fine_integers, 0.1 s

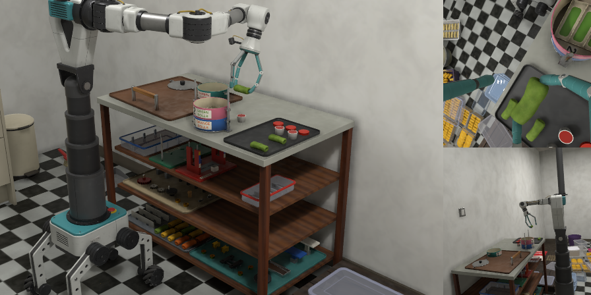R 376 -567 223, -38 2 -92, 92 -5 -38, 79, tips 0 -46 200, 40 23 199, -40 23 200. Base. Camera -1515 -2126 995, 69 61 -39, 66 -75 0
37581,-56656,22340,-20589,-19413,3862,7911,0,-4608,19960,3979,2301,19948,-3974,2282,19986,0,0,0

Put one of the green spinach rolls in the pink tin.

36805,-49872,25899,-20189,-19742,3924,7501,0,-4653,19961,3656,2240,19933,-3642,2176,19973,-8,-10,-1
